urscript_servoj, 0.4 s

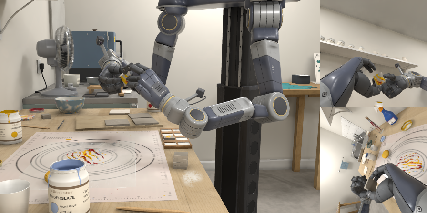R joints 56 18 -60 106 70 -62 63, 481 -33 1100, 0 100 0, 88 0 -48, 33, tips 15 22 124, 24 70 125, 6 70 125, -10 42 56, -22 42 51. L joints 39 21 -54 71 145 -67 -79, 480 8 1099, 0 -100 0, -48 0 -88, 48, tips 15 -15 124, 24 -79 125, 6 -79 125, -10 -40 66, -21 -39 60. Torso joints 671. Base. Camera 1186 841 1206, -69 -70 -17, -71 70 0
servoj([0.9851, 0.3072, -1.0410, 1.8472, 1.2234, -1.0785, 1.1024]) # right
rq_move(167) # right
set_thumb([0.015, 0.022, 0.124]) # right
set_index([0.024, 0.070, 0.125]) # right
set_middle([0.006, 0.070, 0.125]) # right
set_ring([-0.010, 0.042, 0.056]) # right
set_little([-0.022, 0.042, 0.051]) # right
servoj([0.6735, 0.3666, -0.9480, 1.2369, 2.5372, -1.1774, -1.3829]) # left
rq_move(127) # left
set_thumb([0.015, -0.015, 0.124]) # left
set_index([0.024, -0.079, 0.125]) # left
set_middle([0.006, -0.079, 0.125]) # left
set_ring([-0.010, -0.040, 0.066]) # left
set_little([-0.021, -0.039, 0.060]) # left
set_torso([0.671])
set_base([0.000, 0.000, 0.0000])

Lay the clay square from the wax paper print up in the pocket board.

servoj([0.9178, 0.3008, -1.0575, 1.8543, 1.1604, -1.0163, 1.1560]) # right
rq_move(206) # right
set_thumb([0.016, 0.037, 0.121]) # right
set_index([0.023, 0.062, 0.124]) # right
set_middle([0.006, 0.063, 0.123]) # right
set_ring([-0.010, 0.042, 0.057]) # right
set_little([-0.021, 0.042, 0.051]) # right
servoj([0.6744, 0.3663, -0.9486, 1.2377, 2.5362, -1.1776, -1.3823]) # left
rq_move(126) # left
set_thumb([0.015, -0.016, 0.125]) # left
set_ring([-0.010, -0.040, 0.065]) # left
set_little([-0.021, -0.039, 0.059]) # left
set_base([0.000, 0.000, -0.0002])
